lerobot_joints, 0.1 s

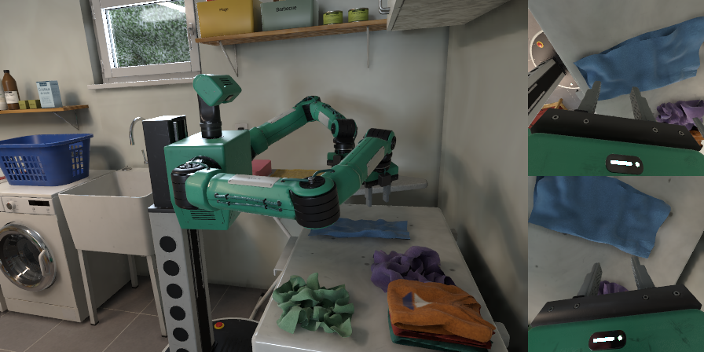R joints 92 26 -79 92 -83 88 -50, 607 -31 151, 1 26 -97, 89 43 12, 50. L joints 118 41 -108 115 113 -73 -51, 497 126 151, -2 -17 -99, 87 -49 6, 50. Torso joints 555. Base. Camera 508 -1177 551, -22 94 -26, 98 21 -6
{"right_j1.pos": 91.6, "right_j2.pos": 26.3, "right_j3.pos": -78.9, "right_j4.pos": 92.4, "right_j5.pos": -82.8, "right_j6.pos": 87.6, "right_j7.pos": -49.9, "right_grip.pos": 45, "left_j1.pos": 117.6, "left_j2.pos": 40.9, "left_j3.pos": -108.3, "left_j4.pos": 115.4, "left_j5.pos": 113.4, "left_j6.pos": -73.4, "left_j7.pos": -50.9, "left_grip.pos": 45, "t1.pos": 554.5, "forward.pos": 0.0, "left.pos": 0.0, "turn_left.pos": 0.0}

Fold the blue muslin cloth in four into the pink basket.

{"right_j1.pos": 91.8, "right_j2.pos": 27.0, "right_j3.pos": -78.7, "right_j4.pos": 95.8, "right_j5.pos": -82.3, "right_j6.pos": 86.8, "right_j7.pos": -38.4, "right_grip.pos": 45, "left_j1.pos": 117.4, "left_j2.pos": 41.8, "left_j3.pos": -108.9, "left_j4.pos": 112.8, "left_j5.pos": 114.6, "left_j6.pos": -72.7, "left_j7.pos": -46.3, "left_grip.pos": 45, "t1.pos": 554.2, "forward.pos": 0.0, "left.pos": 0.0, "turn_left.pos": 0.0}
